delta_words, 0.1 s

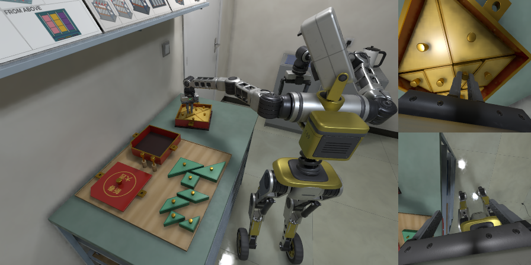R 488 511 972, 0 100 0, 100 0 -6, 110. L -50 755 1183, 0 100 0, -97 0 -24, 14. Base. Camera 1664, 1 62 78, 100 -2 0

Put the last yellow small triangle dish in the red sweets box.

L down 4 tipaway 0 close 14 B500500500
